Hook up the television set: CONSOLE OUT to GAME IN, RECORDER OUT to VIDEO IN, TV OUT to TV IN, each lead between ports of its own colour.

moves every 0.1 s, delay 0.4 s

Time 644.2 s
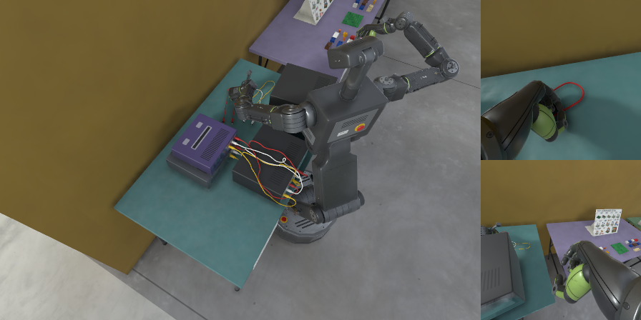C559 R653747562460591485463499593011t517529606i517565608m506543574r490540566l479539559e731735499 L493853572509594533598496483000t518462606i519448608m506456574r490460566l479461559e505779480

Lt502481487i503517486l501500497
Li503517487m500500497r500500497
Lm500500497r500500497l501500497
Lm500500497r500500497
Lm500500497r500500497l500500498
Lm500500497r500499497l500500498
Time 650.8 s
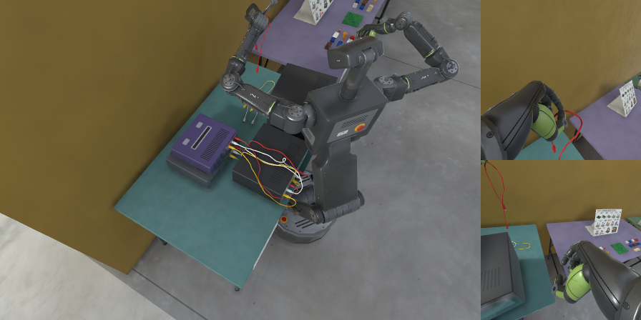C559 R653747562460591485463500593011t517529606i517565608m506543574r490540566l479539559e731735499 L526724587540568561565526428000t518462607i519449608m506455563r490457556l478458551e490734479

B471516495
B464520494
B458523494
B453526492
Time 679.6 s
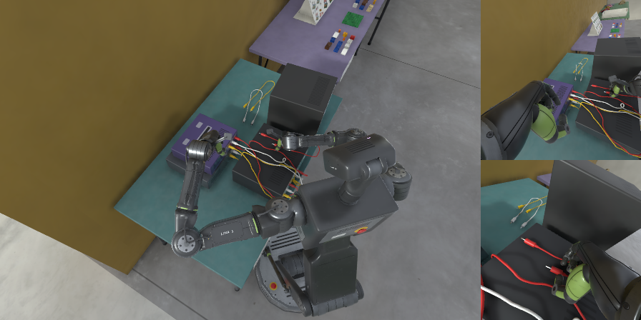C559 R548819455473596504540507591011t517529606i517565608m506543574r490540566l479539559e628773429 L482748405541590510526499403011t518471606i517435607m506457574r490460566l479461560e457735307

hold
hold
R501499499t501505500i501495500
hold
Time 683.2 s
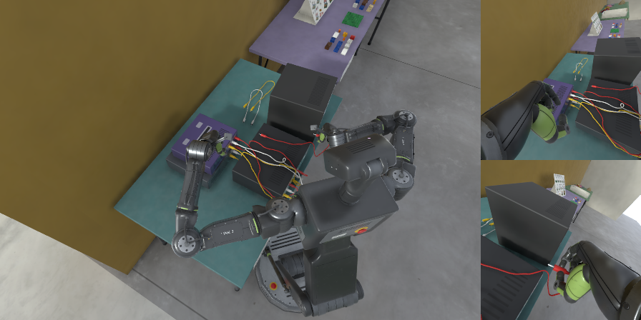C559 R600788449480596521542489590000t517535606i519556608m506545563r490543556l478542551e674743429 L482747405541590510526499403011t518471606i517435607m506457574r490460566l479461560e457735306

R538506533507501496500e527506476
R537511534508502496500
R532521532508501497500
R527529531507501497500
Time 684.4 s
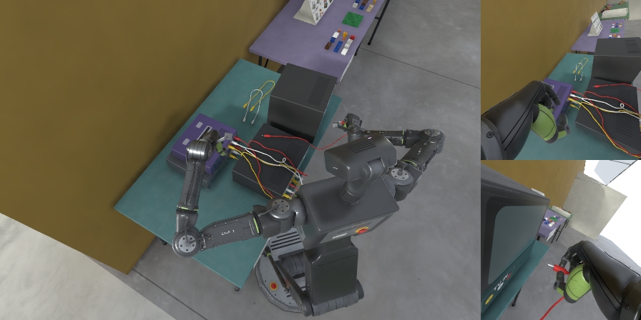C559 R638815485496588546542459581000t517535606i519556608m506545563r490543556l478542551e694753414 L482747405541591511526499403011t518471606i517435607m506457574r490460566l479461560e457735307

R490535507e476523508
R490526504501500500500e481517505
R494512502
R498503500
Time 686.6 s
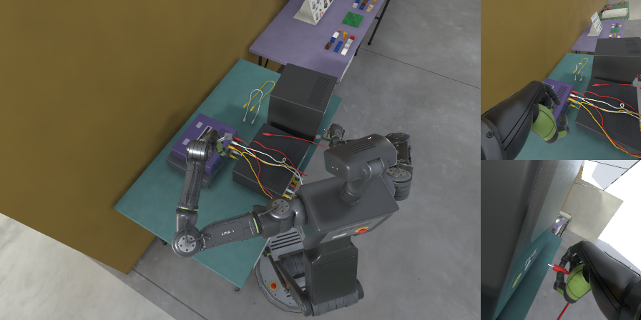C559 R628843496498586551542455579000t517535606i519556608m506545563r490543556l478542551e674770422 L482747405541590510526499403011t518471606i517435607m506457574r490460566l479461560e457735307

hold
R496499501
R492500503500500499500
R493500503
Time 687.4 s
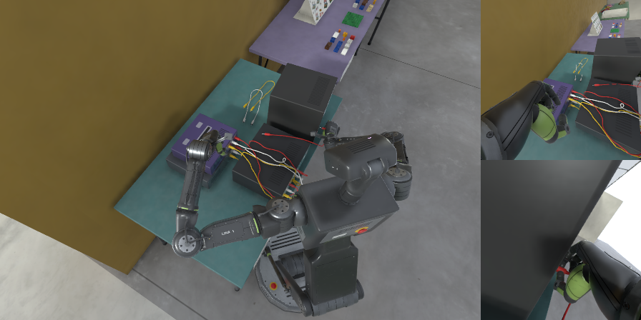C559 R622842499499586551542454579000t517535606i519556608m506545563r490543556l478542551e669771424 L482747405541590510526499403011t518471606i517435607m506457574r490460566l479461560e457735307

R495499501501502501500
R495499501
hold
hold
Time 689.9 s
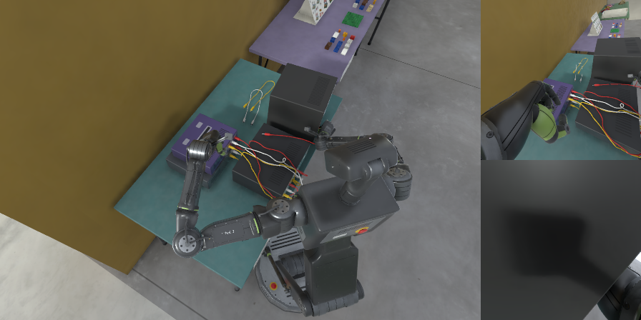C559 R619842501501584554561456566001t513535606i519557608m506545563r490543556l478542551e660776425 L482747405541590510526499403011t518471606i517435608m506457574r490460566l479461560e457735307

R504491493i499503500m500498508r500498507l500499504
R505485489t503501500m500500506l500499502
R505480485r500500503l500500502
R505475478m500500502r500500502l500500502
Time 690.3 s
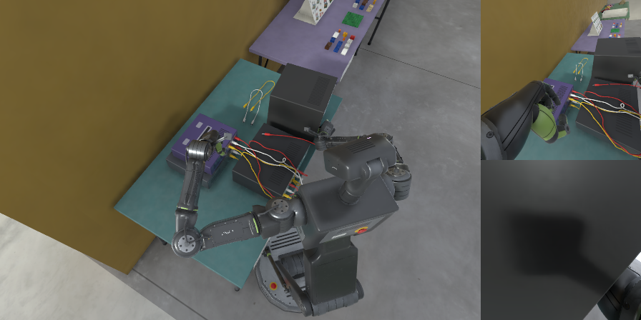C559 R618842501501584554561456566011t514529607i518564607m506544566r490542558l478541553e660775426 L482748405541590510526499403011t518471606i517435608m506457574r490460566l479461560e457735307

R504472471499499501500r500500502
R501468466497497501500m500500501l500500502e523483497
R499465462496495501500r500500501e523481497
R496465459494494502500l501499502e521482496
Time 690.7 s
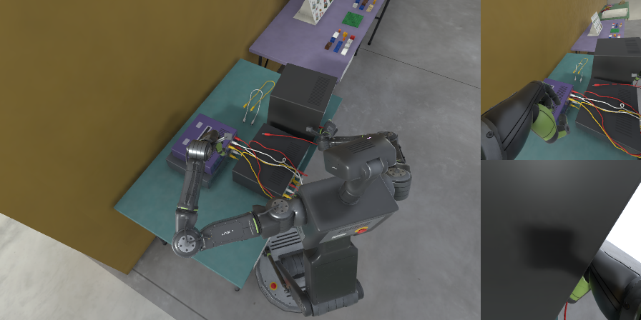C559 R620837496502584554561456566011t517529607i517566608m506544573r490541563l478540556e665772425 L482747405541590510526499403011t518471606i517435607m506457574r490460566l479461560e457735307

R493467459492493503500e518485495
R488467460491491503500e514484497
R484468461491490502500e508486500
R478470464491489502500e500488504
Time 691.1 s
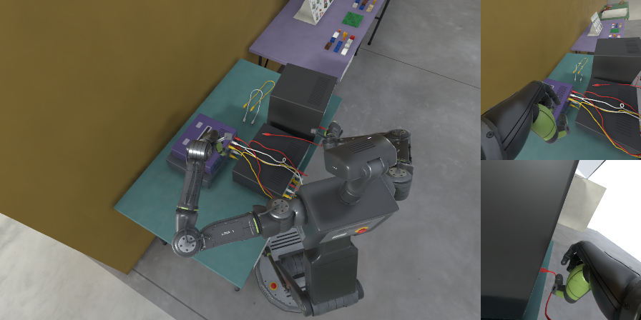C559 R620823482498586552558459570011t517529607i517566608m506543574r490541565l478540558e675766423 L482747405541590510526499403011t518471606i517435607m506457574r490460566l479461560e457735307

R470473469490488502500e491489509
R461476477491487502500e480491514
R454481484492487502500e471494517
R450487491492488502500e465497517
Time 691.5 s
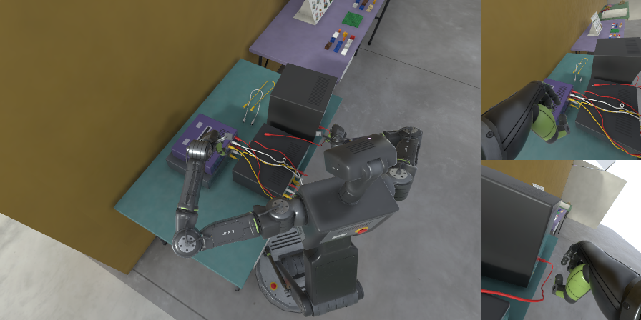C559 R613808462488592538548472583011t517529607i517566608m506543574r490541566l479539559e681758423 L482747405541590510526499403011t518471606i517435607m506457574r490460566l479461560e457735307

R448490498493489502500e463497516
R449495504495490502500e461499513
R449500507495492502500e461500511
R451505511496494501500
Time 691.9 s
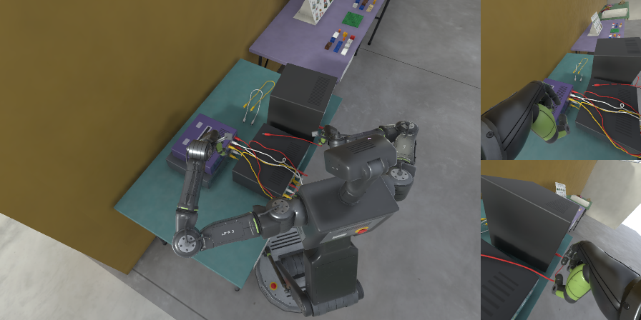C559 R597799453480595525534483592011t517529607i517566608m506543574r490541566l479539559e674755428 L482747405541590510526499403011t518471606i517435607m506457574r490460566l479461560e457735307

R452509516497495501500
R455515521497497501500
R459519523498499501500
R463522522499500501500e464508497
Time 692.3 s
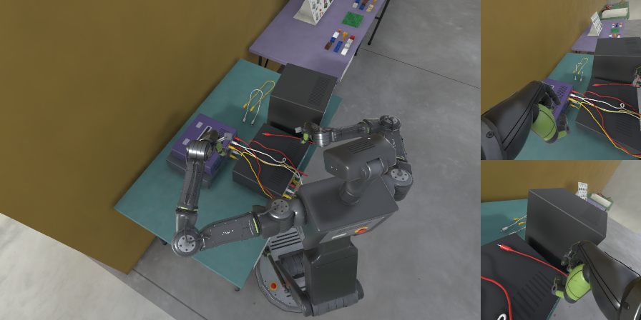C559 R571798455475596511520494598011t517529607i517566608m506543574r490541566l479539559e652755435 L482747405541590510526499403011t518471606i517435608m506457574r490460566l479461560e457735307

R469523520e467509495
R478522515500500501500e475509495
R488521509
R496512504
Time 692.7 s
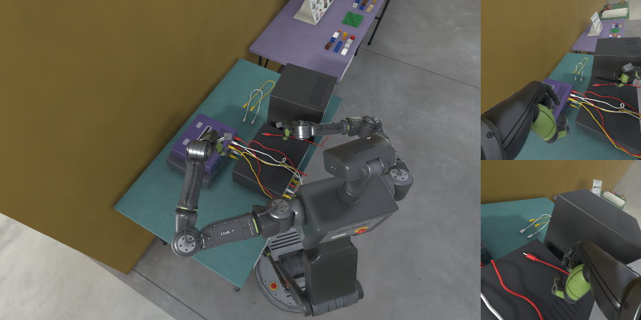C559 R553804463474596506516498599011t517529607i517566608m506543574r490541566l479539559e639758435 L482747405541591510526499403011t518471606i517435607m506457574r490460566l479461560e457735307

hold
hold
hold
hold
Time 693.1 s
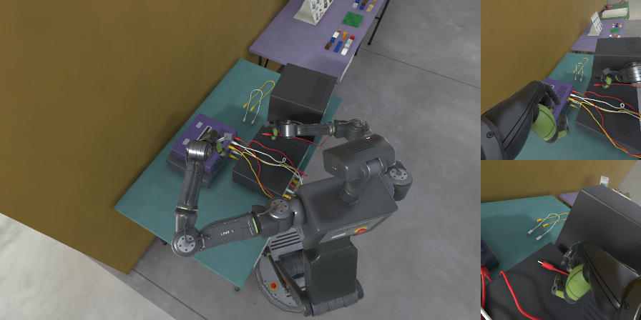C559 R542814470473596504515500599011t517529607i517566608m506543574r490541566l479539559e627762433 L482748405541590510526499403011t518471606i517435607m506457574r490460566l479461560e457735307

R494501504
R488503508499500501500
R488507507
R493510504
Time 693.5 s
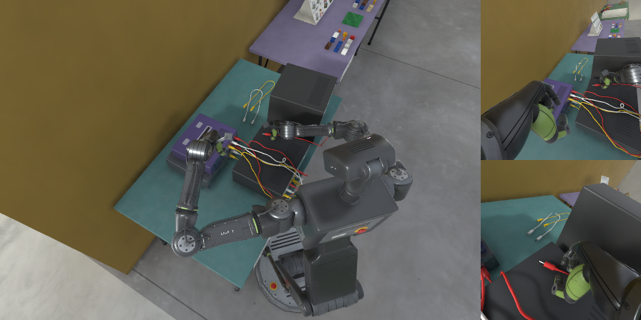C559 R541815470473596505516499599011t517529607i517566608m506543574r490541566l479539559e627762433 L482747405541590510526499403011t518471606i517435608m506457574r490460566l479461560e457735307

R498510501
R501508500
R502506500
R501504499
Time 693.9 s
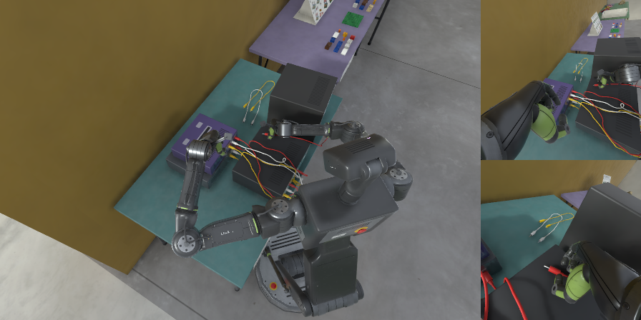C559 R537817473472596504516500599011t517529607i517566608m506543574r490541566l479539559e623763432 L482747405541590510526499403011t518471606i517435607m506457574r490460566l479461560e457735307

R501502499
R501500499
hold
hold
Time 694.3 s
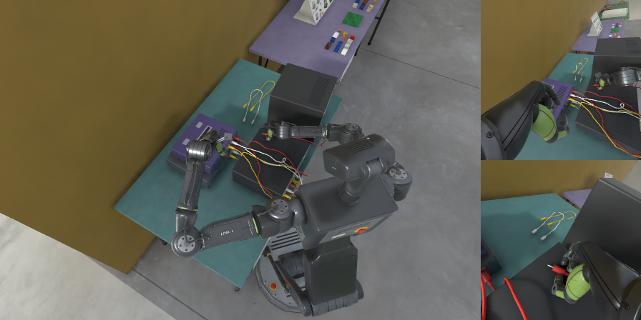C559 R537821474472596504516500599011t517529607i517566608m506543574r490541566l479539559e621765431 L482747405541590510526499403011t518471606i517435607m506457574r490460566l479461560e457735307

Rt500499500
hold
R502499499
hold
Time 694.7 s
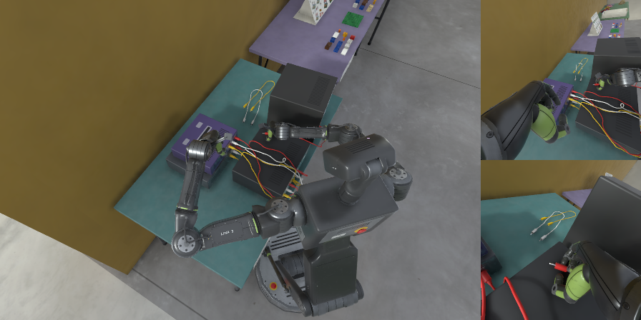C559 R536822473472596504516500599011t517529607i517566608m506543574r490541566l479539559e621766431 L482747405541590510526499403011t518471606i517435607m506457574r490460566l479461560e457735307

hold
hold
hold
hold
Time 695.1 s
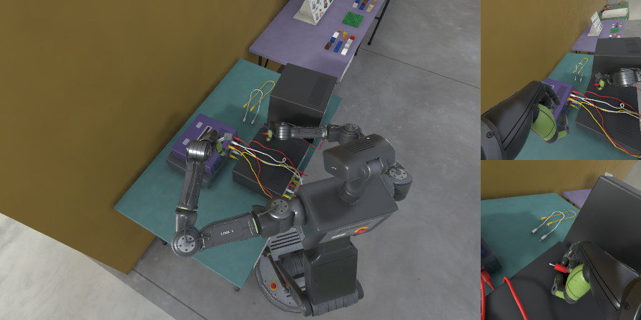C559 R537822473472596504516500599011t517529606i517566608m506543574r490541566l479539559e621766431 L482747405541590510526499403011t518471606i517435607m506457574r490460566l479461560e457735307

R502498500
R502496501t500505500i501495500
hold
Ri501495500
Ri500495500
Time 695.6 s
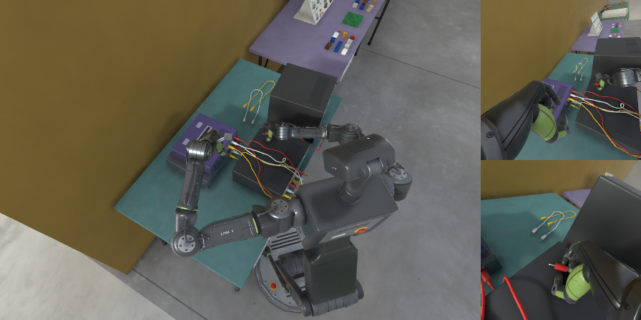C559 R537822473472596504516500599011t518529606i517566608m506543574r490541566l479539559e621766431 L482747405541590510526499403011t518471606i517435607m506457574r490460566l479461560e457735307

Rt500501500i500495500
Rt500502500i500495500
Rt500499500i500499500
Rt501505497i502494496m500500499r500500499l500500499
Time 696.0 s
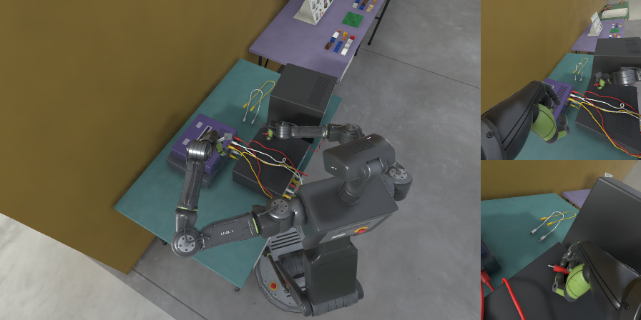C559 R537821474472596504516500599004t518533606i518560608m506543574r490541566l479539559e622765431 L482747405541590510526499403011t518471606i517435608m506457574r490460566l479461560e457735307

Rt502512493i503488492m500500497r500500497l500500497
Rt502517490i503484489l501500497
Rm500500497r500500497
Rt501514493i500486492m500500497r500500497l501501498
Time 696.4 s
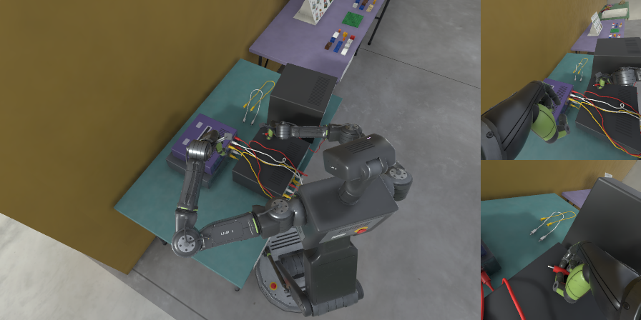C559 R537821474472596504516500599002t517533607i518557608m506543574r490541566l479539559e622765431 L482747405541590510526499403011t518471606i517435607m506457574r490460566l479461560e457735307

R502499499t500509496i500490495m500500497l500500498
R502500499t500507496i501491495m500500497r500500497l500500498
Rm500500497l500500498
R501500500m500500497r500501497l500501498
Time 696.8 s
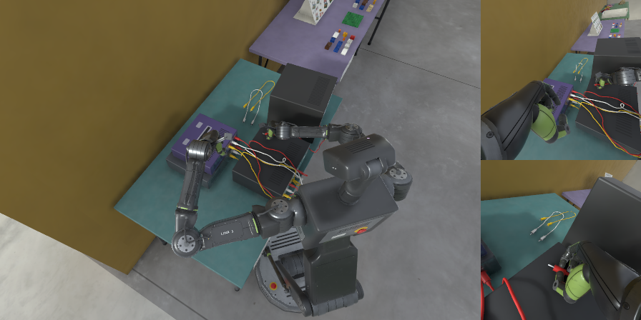C559 R537821474472596504516500599000t518535606i519557608m506544570r490540562l479540556e622765431 L482747405541590510526499403011t518471606i517435607m506457574r490460566l479461560e457735307

hold
R501500499t501509496i502491495m500501497l500501498
Rt501508496i502492495r499501498
R501498499t501509496i502491495l500501499
R501495500t501511495i502489494r499501499
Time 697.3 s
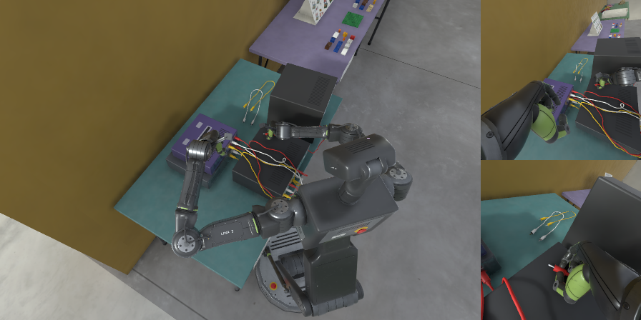C559 R537821474472596504516500599001t518534606i518556608m506544565r490541558l479540553e622765431 L482747405541590511526499403011t518471606i517435607m506457574r490460566l479461560e457735307

R501490500t500510495i501490494r500502499
R501488499t500508496i500491495
R501492499
Re498495501
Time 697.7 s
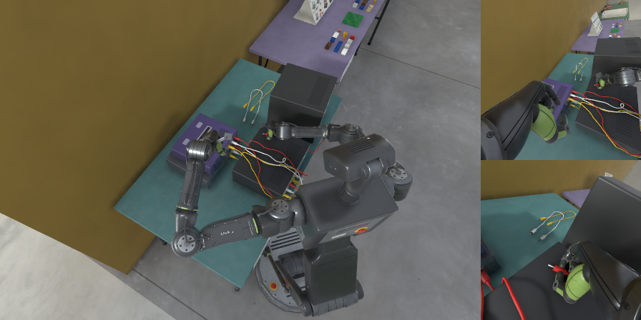C559 R537821474472596504516500599001t518535606i520556608m506545563r490542556l478542551e622765431 L482747405541590510526499403011t518471606i517435607m506457574r490460566l479461560e457735307

hold
hold
hold
R503485499500501500500
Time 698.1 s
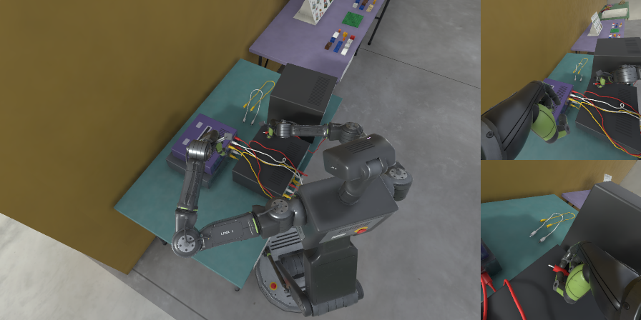C559 R537818474472596504516500599001t518535606i518556608m506545563r490543556l478542551e622764432 L482747405541590510526499403011t518471606i517435607m506457574r490460566l479461560e457735307

R506471498499502500500
R511459496499503500500t501509496i502491494
R515453494499503500500e512477508
R520452491498504500500e515476508
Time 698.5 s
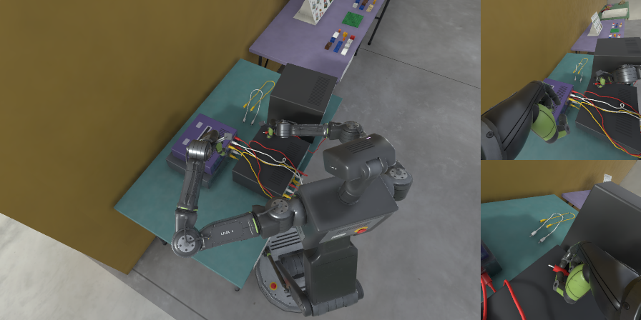C559 R537817474473596504516500599001t518535606i518556608m506545563r490543556l478542551e622763432 L482747405541590510526499403011t518471606i517435607m506457574r490460566l479461560e457735307

R527456489497505500500t501511495i502489493e519479507
R535464486497505500500t501512494i503487492
R541472483497505500500t501514492i503486490
R546481481497506500500t502516491i504484489
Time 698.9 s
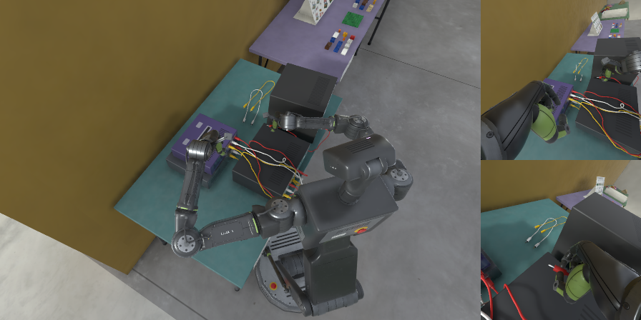C559 R543797471472596504521502598001t518535606i518556608m506545563r490543556l478542551e628753435 L482747405541590510526499403011t518471606i517435607m506457574r490460566l479461560e457735307

R549488480497506501500t502518490i504483488
R550494479497506501500e541499496
R550498479497506500500
R550503479496505500500
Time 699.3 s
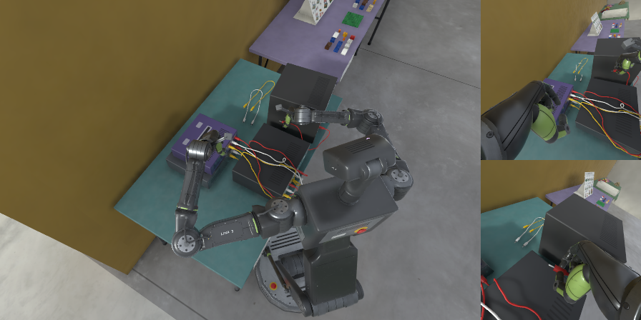C559 R557785465472596503528506596001t518535606i519556608m506545563r490543556l478542551e638749437 L482747405541590511526499403011t518471606i517435608m506457574r490460566l479461560e457735307

R549509479496505500500
R547516480497505500500
R544523482497505501500
R538532484498505501500e537511479
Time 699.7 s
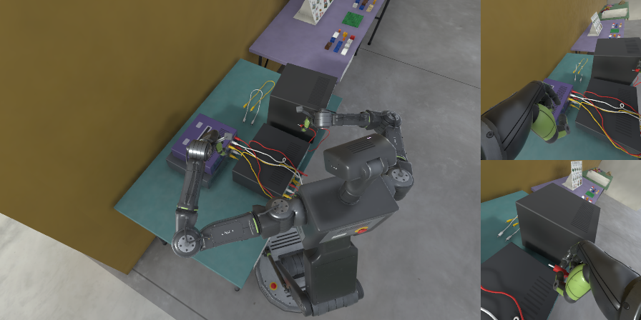C559 R581783455470595501537510592001t518535606i518557608m506545563r490543556l478542551e661750434 L482747405541590510526499403011t518471606i517435607m506457574r490460566l479461560e457735307

R531539486498504500500t502515491i504484489e530512480
R523544489498503500500t501514492i503485490e522515482
R517548492498503500500t500509495i502489493m500501499l500500499
R513550494t500508496i502490494
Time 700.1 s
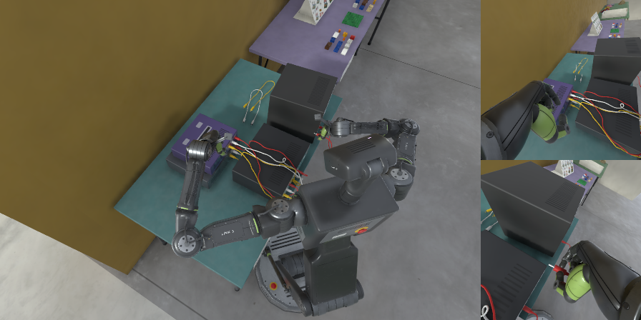C559 R597791448469595500543513589001t518535606i518557608m506545563r490543556l478542551e675753427 L482747405541590510526499403011t518471606i517435607m506457574r490460566l479461560e457735307

R510550496499502501500t501510495i503489493
R505548498499502501500t501512494i503487492
R501544500500502500500t501514492i500485489m500500501l500500501e495517496
R497535502t502516490i498485489e491513501
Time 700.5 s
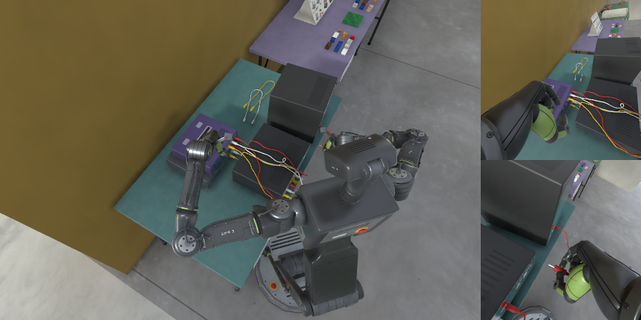C559 R607815443469595499547516587001t518535606i518556608m506545562r490544555l478542550e686762418 L482747405541590510526499403011t518471606i517435607m506457574r490460566l479461560e457735307

R495525503500501500500t503518489i502483487
R496513502l501500500
Rt503516491i503484489
Rt502512494i502488492m500500499
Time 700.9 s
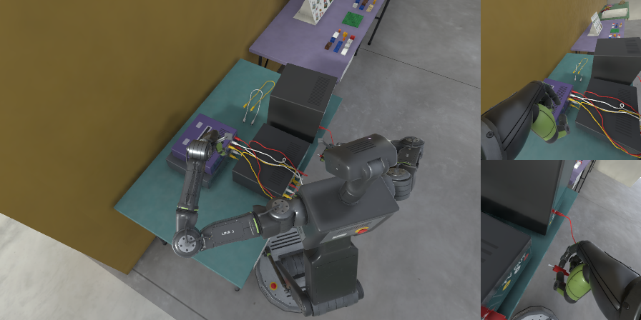C559 R608833443469595499549517585001t517535606i520556608m506546562r490544555l478542551e685768415 L482747405541590511526499403011t518471606i517435608m506457574r490460566l479461560e457735307

Rt501507496i501492495
hold
hold
hold
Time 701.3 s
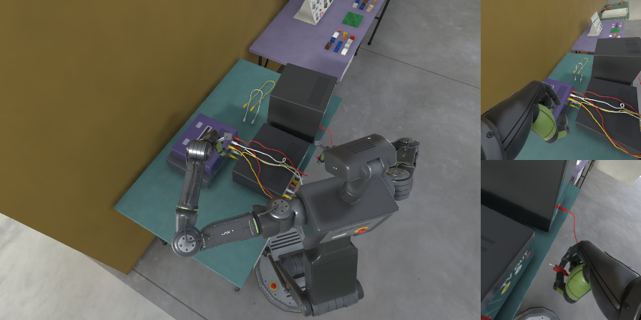C559 R606838444469595499550517585001t518535606i519556608m506546563r490544555l478542551e683772416 L482747405541590510526499403011t518471606i517435607m506457574r490460566l479461560e457735307

hold
hold
hold
hold
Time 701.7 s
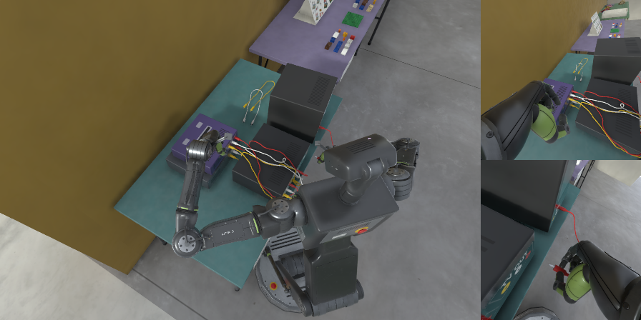C559 R606838444469595499550517585002t518534606i518556608m506546562r490544555l478542551e683772416 L482747405541590510526499403011t518471606i517435607m506457574r490460566l479461560e457735307

hold
hold
hold
hold
